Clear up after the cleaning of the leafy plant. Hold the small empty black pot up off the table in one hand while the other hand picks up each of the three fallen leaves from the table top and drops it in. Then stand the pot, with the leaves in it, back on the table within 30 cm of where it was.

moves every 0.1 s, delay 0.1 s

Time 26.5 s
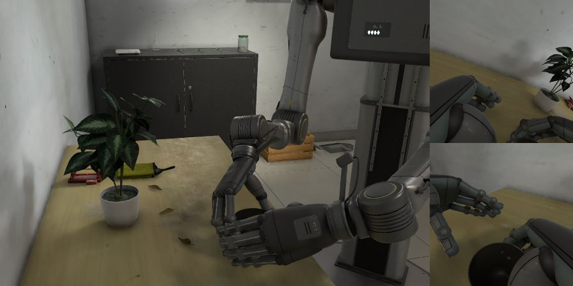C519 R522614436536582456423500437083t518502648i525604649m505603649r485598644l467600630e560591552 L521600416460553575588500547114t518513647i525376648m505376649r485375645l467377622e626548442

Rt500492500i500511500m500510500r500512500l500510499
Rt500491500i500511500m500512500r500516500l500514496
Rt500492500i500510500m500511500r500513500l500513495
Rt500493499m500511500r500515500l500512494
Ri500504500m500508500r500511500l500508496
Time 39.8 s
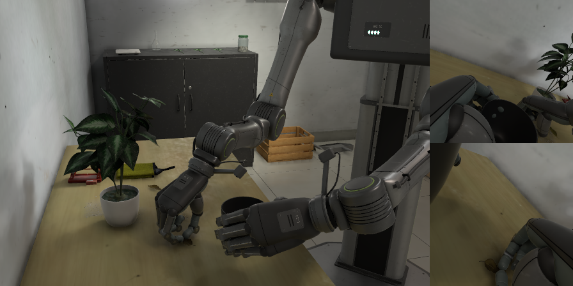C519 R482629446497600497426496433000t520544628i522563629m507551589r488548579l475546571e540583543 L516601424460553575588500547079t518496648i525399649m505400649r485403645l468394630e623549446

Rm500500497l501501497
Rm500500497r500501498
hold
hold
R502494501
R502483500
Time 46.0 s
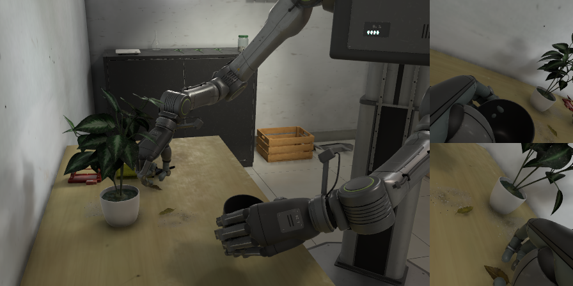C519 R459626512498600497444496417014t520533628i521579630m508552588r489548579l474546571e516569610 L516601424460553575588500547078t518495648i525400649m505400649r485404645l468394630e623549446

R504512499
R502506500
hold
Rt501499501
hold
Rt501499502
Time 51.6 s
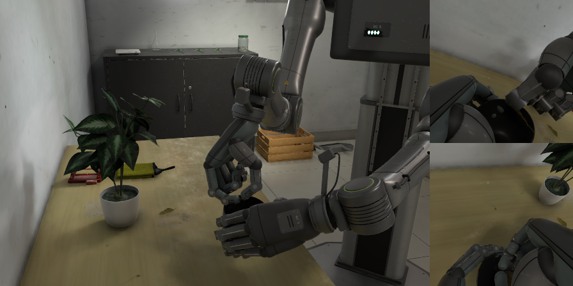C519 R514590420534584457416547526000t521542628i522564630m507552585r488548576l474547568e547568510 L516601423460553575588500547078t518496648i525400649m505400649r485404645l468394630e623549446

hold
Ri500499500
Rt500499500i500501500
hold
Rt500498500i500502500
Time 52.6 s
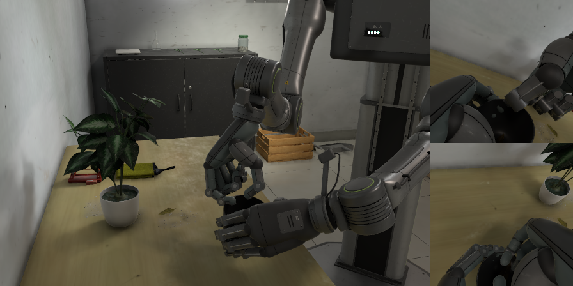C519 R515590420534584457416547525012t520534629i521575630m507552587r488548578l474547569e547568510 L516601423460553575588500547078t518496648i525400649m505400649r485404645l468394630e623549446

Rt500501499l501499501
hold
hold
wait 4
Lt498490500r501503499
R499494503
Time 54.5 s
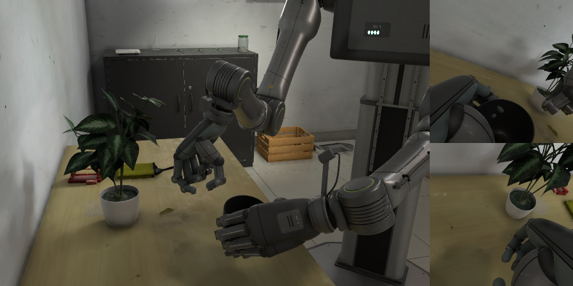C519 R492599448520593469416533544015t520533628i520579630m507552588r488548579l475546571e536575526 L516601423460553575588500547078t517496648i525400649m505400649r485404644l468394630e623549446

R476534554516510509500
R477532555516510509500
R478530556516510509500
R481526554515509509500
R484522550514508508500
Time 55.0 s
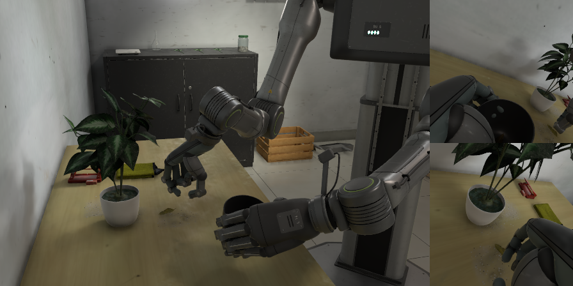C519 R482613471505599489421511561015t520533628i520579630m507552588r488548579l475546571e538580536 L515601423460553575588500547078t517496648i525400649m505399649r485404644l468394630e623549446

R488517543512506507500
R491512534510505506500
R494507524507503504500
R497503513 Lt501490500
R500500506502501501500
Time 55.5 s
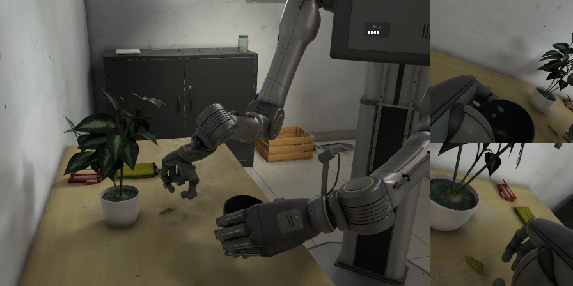C519 R477619485498600501425497566015t520533628i520579630m507552588r488548579l475546571e539582542 L516601423460553575588500547078t517496648i525400649m505399649r485404644l468394630e623549446

hold
R502499500
hold
R500500499
R495504494500499500500
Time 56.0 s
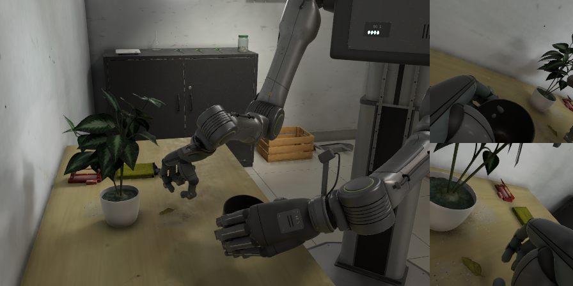C519 R477619486497600502426497567015t520533628i520579630m507552588r488548579l475546571e539582541 L516601423460553575588500547078t518496648i525400649m505400649r485404644l468394630e623549446

R488511488500498500500
R484518483
R484522483500498500500
R489521488500498501500
R495518494
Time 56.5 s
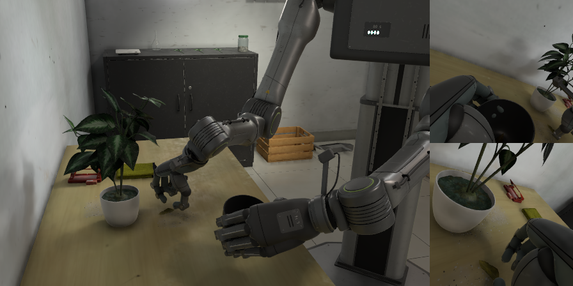C519 R471626480498600503424496565015t520533628i520579630m507552588r488548579l475546571e535579537 L515601423460553575588500547078t518496648i525400649m505400649r485404644l468394630e623549446

R500512498
hold
R502503501
hold
hold
Rt500503501i500497500
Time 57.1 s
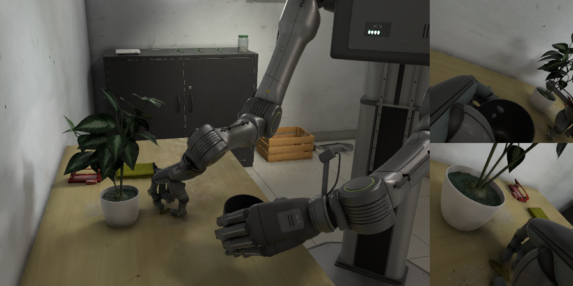C519 R471629479497600502423496564015t520533627i520579629m507552588r488548579l475546571e536579536 L516601424460553575588500547078t518496648i525400649m505400649r485404644l468394630e623549446

Rt501504501i501495500
hold
Ri501496501
Ri500496501
Rt500502501i500496501
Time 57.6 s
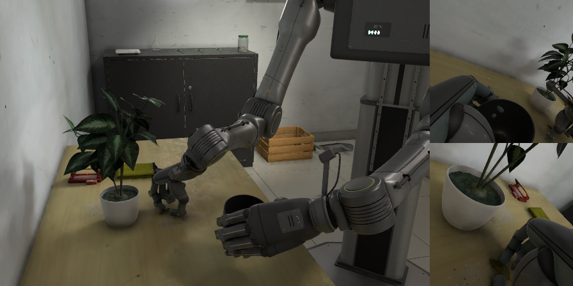C519 R471629479497600502423496564008t521537627i522573629m507552588r488548579l475546571e536579536 L516601423460553575588500547078t518496648i525400649m505400649r485404644l468394630e623549446

Rt500502501i500495501
Rt500503500i500495500 Lt499490500
Ri500495500
Rt500503500i500498500
Rt501500500m500500499r500500499
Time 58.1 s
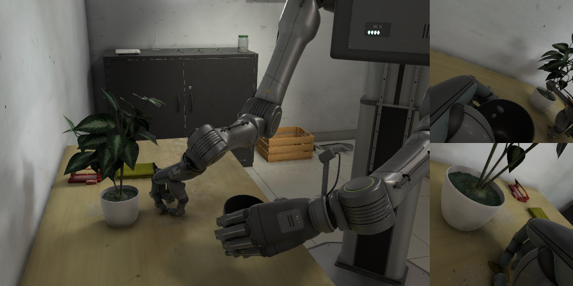C519 R471629479497600502423496564003t520539627i522569629m507551588r488548579l475546571e536579536 L516601424460553575588500547078t518496648i525400649m505400649r485404644l468394630e623549446

Rt500501499i500498499m500500497r500500497l500501497
Rm500500496r500500496l501500497
Rt500502500i500497500m500500496l501500497
Rm500500496r500500497l501501497
hold
Rm500500497r500501497l500501498
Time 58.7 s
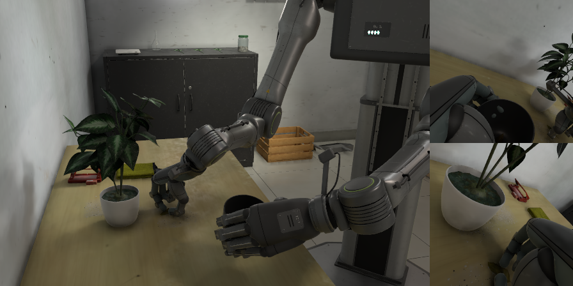C519 R471629479497600502423496564003t520539627i522568629m507552583r488548574l475547567e536579536 L516601423460553575588500547078t518496648i525400649m505400649r485404644l468394630e623549446

hold
R502501501
R501494501i500498500m500501499r500501499l500500499
R502484500i500499500m500501500
R505470494498500500500m500500501r500501500l500500501
R511460486496500500500i500498500m500500502r500500501
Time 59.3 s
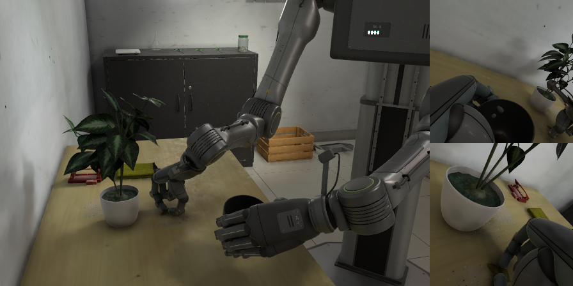C519 R471627479497600502423496564003t520539628i522568630m508552580r488549571l474548564e535579536 L515601423460553575588500547078t518496648i525400649m505400649r485404644l468394630e623549446

R520461472492499499500i500498499m500500502
R528468460489498499500r500500501l501500501
R534473452487498498500m500500501r500500501
R536475449486498498500m500500501
R537474450486498498500r500500501
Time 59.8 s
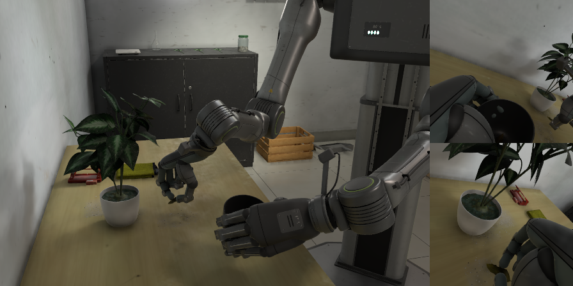C519 R480613465498599489422505563003t520539628i522567630m508552582r488549573l475548566e540577528 L516601423460553575588500547078t518496648i525400649m505400649r485404644l468394630e623549446

R538472451485498498500m500500501
R539470453485498498500l500499501
R539469454485498498500m500500501
R539468456485498497500
R540467458485498497500
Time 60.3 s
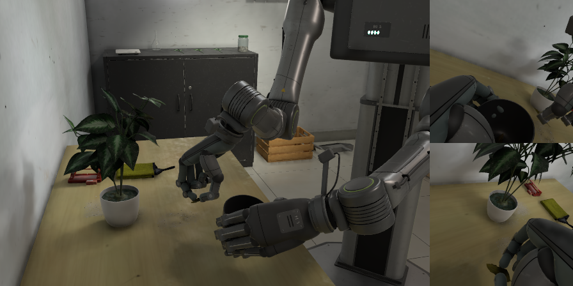C519 R495601444502595469421520558003t520539628i522567630m508552583r489549574l474547567e549575518 L515601423460553575588500547078t518496648i525400649m505400649r485404644l468394630e623549446

R540466460485498497500
R540466462486498497500
R536473467487499497500
R532482472489499497500
R523497481492499497500
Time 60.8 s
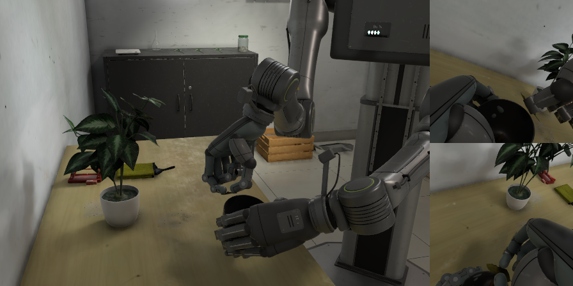C519 R511589427506587451421534551003t520539628i522567630m508552583r489549574l474547567e559572511 L516601423460553575588500547078t518496648i525400649m505400649r485404644l468394630e623549446

R513508490
R506511497
hold
R501502501
hold
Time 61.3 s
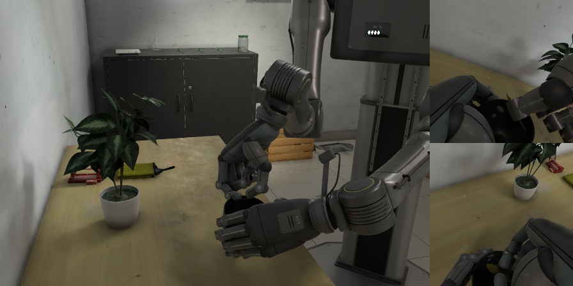C519 R516590423509584447421539548003t520539628i522567630m508552583r489549574l474547567e562572511 L516601423460553575588500547078t517496648i525400649m505400649r485404644l468394630e623549446

hold
Rt500501500i500499500
Rt500501500i500501500
Rt500499500
hold
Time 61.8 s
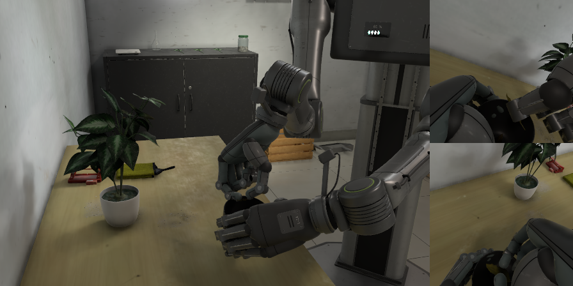C519 R516590423509584447421539548003t520539628i522567629m508552583r489549574l474547567e562573511 L516601423460553575588500547078t517496648i525400649m505400649r485404644l468394630e623549446

Rt500498500i500502500
Rt500498500
Rt500495500i499507501 Lt501490501
Rt500492501i498514501m500500502r500500502l500500502
Rt499491500i497519500m500500503
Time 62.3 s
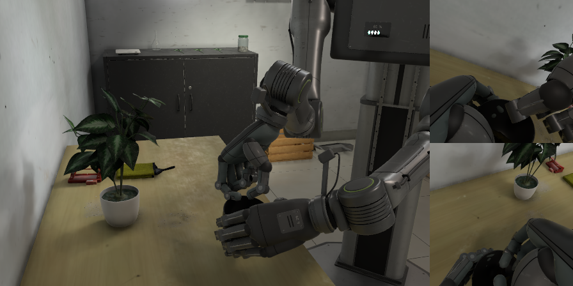C519 R516590423509584447421539548009t520535628i522571629m508552583r489549574l474547567e562573511 L516601423460553575588500547078t517496648i525400649m505400649r485404644l468394630e623549446

Rt499491501i497519499r500499503l500500502
Rt499496500i497514500m500500503r500500502l501500502
Rt500499500r500500502
Rt500501499r500499502
Ri499502501m500500501l500500501
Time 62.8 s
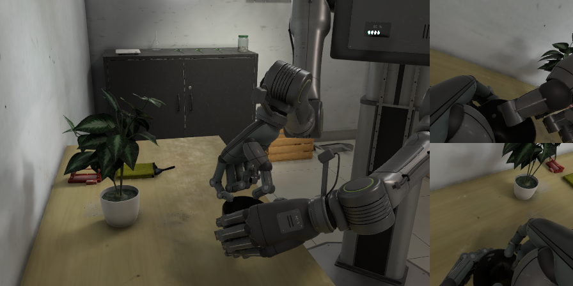C519 R516590423509584447421539548028t519526628i519591628m508552588r489549578l475547570e562573511 L515601423460553575588500547079t518496648i525400649m504400649r485404644l468394630e623549446

Ri499501501
Ri499499501
Ri499499502
Ri499498502
R501494501i499498501
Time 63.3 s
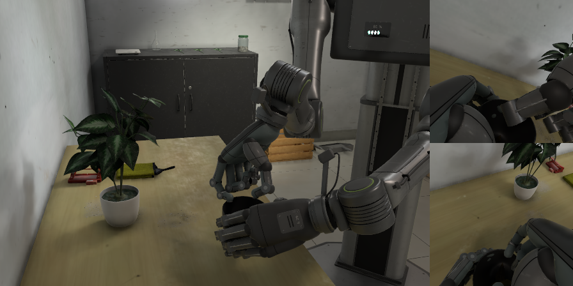C519 R516590423509584447421538548026t519526628i519589629m508552588r489547579l475547571e562573511 L516601423460553575588500547079t518496648i525400649m504400649r485404644l468394630e623549446

R501484502500499501500i499498501
R500471504500495503500i500498500
R499461507501490507500i500498500
R499457510503486510500i500498499 L505500504
R499458512504484511500 L510505506500499500500
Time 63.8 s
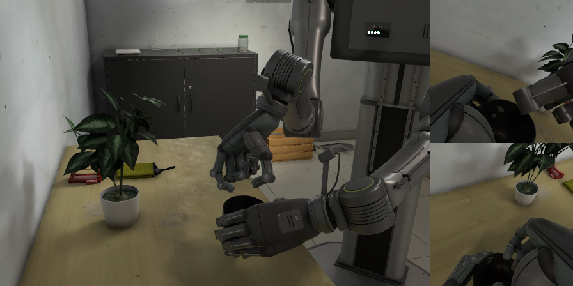C519 R515582425508585448417535543024t519527628i519586630m508552588r489547579l475547571e561571509 L516601423460553575588500547078t518496648i525400649m505400649r485404644l468394630e623549446

R500462512504484511500 L516512510500498500500
R500467512503485510500 L521519514500497500500
R500472510502487509500 L521524515
R500477509502489508500 L518526513500498500500
R500483506502492506500 L512523508
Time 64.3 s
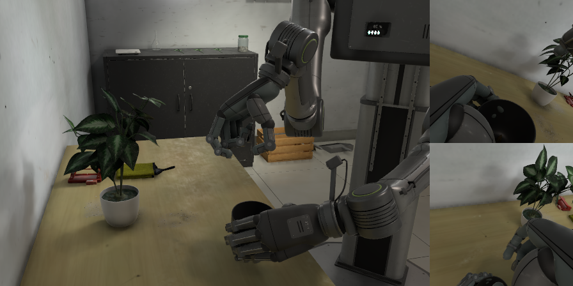C519 R515568429506588453405520525024t519527628i520585630m508552588r489547579l475547571e562571508 L522608427458553573587500550078t518496648i525400649m505400649r485404644l468394630e630561454

L507519505
L503512502
hold
hold
hold
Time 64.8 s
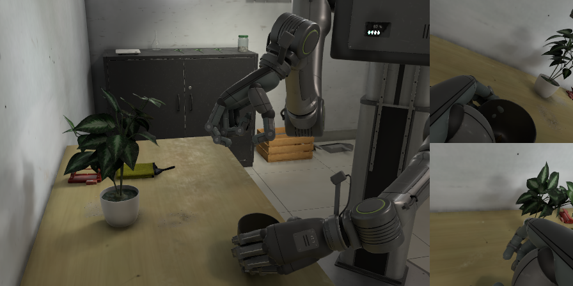C519 R515565430505589455403516520024t519527628i520585630m508552588r489547579l475547571e562571508 L524614428457553573586500550078t519496648i525400649m505400649r485404644l468394630e630561454

hold
Rt500496501i500504500 Lt499495500i500502500m500502500r500501500
Rt497493506i498507505 Lt499500500i499500500m500501500r500501500
Rt496491512i499506509 Lt500501500i500499500m500499500r500499500l500499500
Rt498490515i499509515
Rt501491513i500507513 Lt500501500i500499500m500498500r500498500l500499500
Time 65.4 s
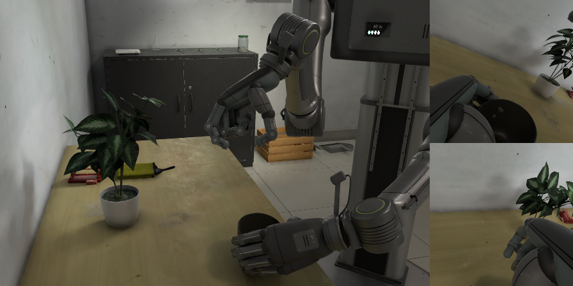C519 R515565430505589455403516520036t516518637i518593637m508552588r489547579l475547571e562571508 L524614428458553573586500550081t519498648i525399649m505399649r485404644l467393630e630561453

Rt504491508i500511509 Li500498500r500498500l500498499
Rt503489504i500511504 Lt500505500i500494500m500495500r500494500l500495498
Rt502490501i500512501 Lt499507500i500488500m500488500r500488500l500492497
Rt500489500i500511500 Lt499509500i500487500m500486500r500484500l499491496
Rt499488500i500510500 Lt499509499m500487500r500486500l499492496
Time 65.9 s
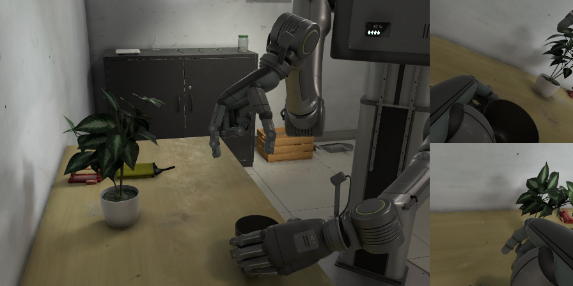C519 R515565430505589455403516521062t520502648i518611650m508552588r489547579l475547571e562571508 L524615428458553573586500550098t519505648i525389650m505390650r485393645l467386627e630561453

Rt498488499i500510499 Li500490499m500489500r500489500l499492496
Rt499492498i500507498 Lt500503499m500492499r500491500l500493496
Lr500493500l499494497
Lt500501500i500498500m500498500l500498499
Rt500499500 Lr500498500
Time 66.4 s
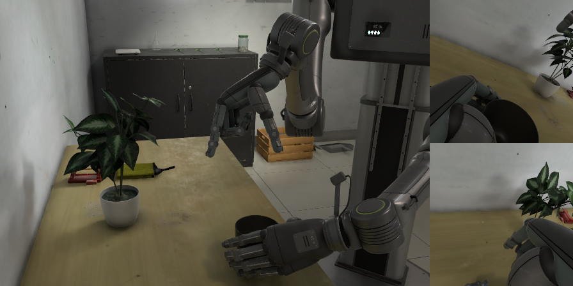C519 R515565430505589455403516521080t518488647i518620649m508552588r489547579l475547571e562571508 L524615428458553573586500550114t518512647i525376649m504375649r485376645l467377622e630561453

Ri500504499
hold
hold
hold
hold
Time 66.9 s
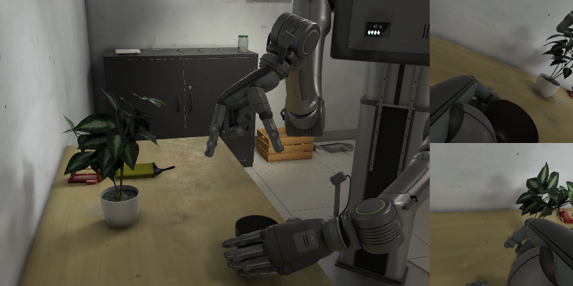C519 R515565430505589455403516521082t518487647i518623648m508552588r489547579l475547571e562571508 L524615428458553573586500550114t518513647i525377649m504375649r485375645l467377622e630561454

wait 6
L503494498
L507487492
L512477482
L518467473
L522460466498500500500
L524458462495500497500
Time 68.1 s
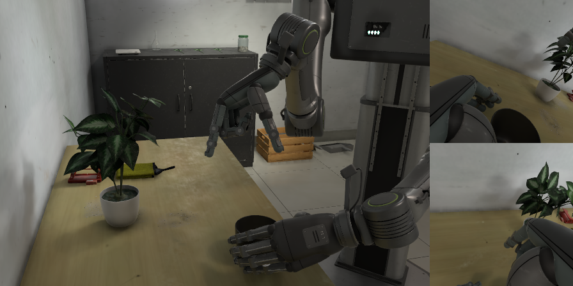C519 R515565430505589455403516520082t518487647i518623648m508552588r489547579l475547571e562571508 L528606421457554573586500550114t518513647i525377649m504375649r485375645l467377622e635562450

L524463462490500495500
L521470465486500492500
L518479470484500491500
L514485476484500491500
L512489481486500492500
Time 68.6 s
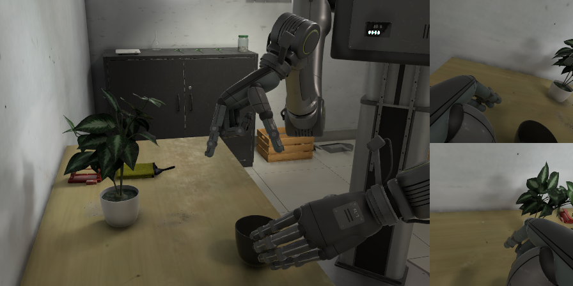C519 R515565430505589455403516521082t518487647i518623648m508552588r489547579l475547571e562571508 L537595406464570562586500551114t518513647i525377649m504375649r485375645l467377622e639561445

L510492485488500493500
L507494490492500495500
hold
L502498499498501499500
hold
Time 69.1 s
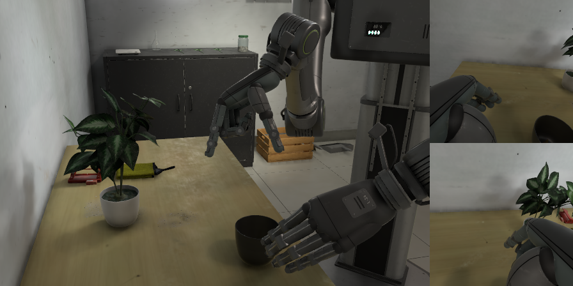C519 R515565430505589455403516521082t518487647i518623648m508552588r489547579l475547571e562571508 L540594401468579553586500551114t518513647i525377649m504375649r485375645l467377622e639561444

hold
L501499502500500500500
hold
hold
hold
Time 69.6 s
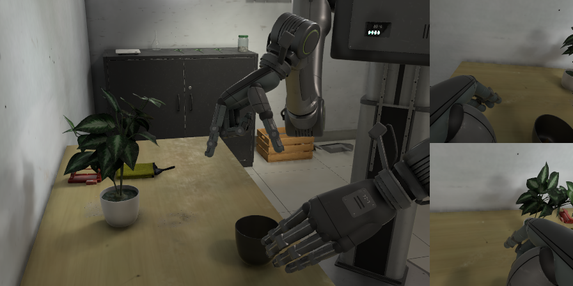C519 R515565430505589455403516521082t518487647i518623648m508552588r489547579l475547571e562571508 L540594401469579553586500550114t518513647i525377649m504375649r485375645l467377622e639561444

L500499501
R500499501
hold
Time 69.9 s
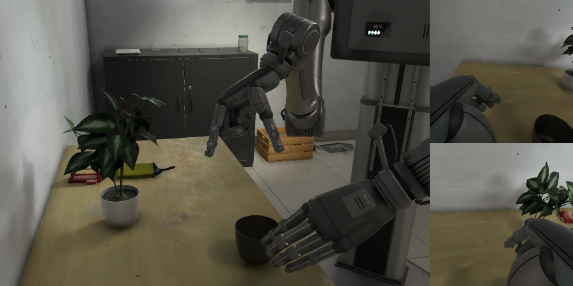C519 R515565430505589455403516521082t518487647i518623648m508552588r489547579l475547571e562571508 L540594401469579553586500550114t518513647i525377649m504375649r485375645l467377622e639561444

hold
hold
hold
hold
hold
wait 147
done
